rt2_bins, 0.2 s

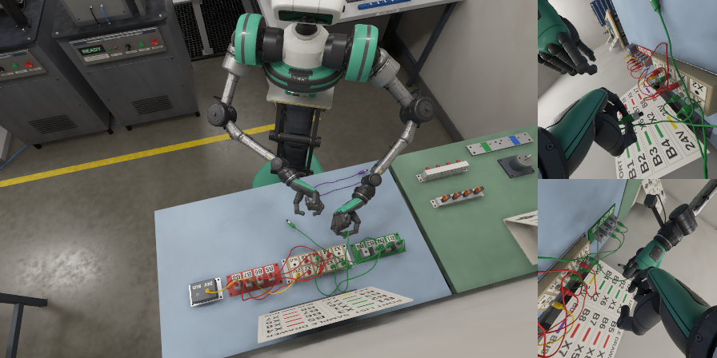R 565 118 1047, 97 17 -17, -17 98 1, 15, tips 17 26 107, 17 68 108, 6 43 74, -10 40 66, -21 39 59. L 609 256 1033, 95 22 -24, -22 98 1, 3, tips 19 -33 107, 18 -58 108, 7 -45 63, -10 -43 56, -22 -42 51. Base. Camera 946 79 2021, -46 -12 -88, -20 98 -3

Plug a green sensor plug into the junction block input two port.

0 128 128 128 128 128 128 216 128 128 128 128 128 128 128 128 128 128 128 128 128 128 128 137 135 88 124 149 101 255 128 127 127 128 129 127 128 128 128 128 128 128 128 128 128 128 128 128
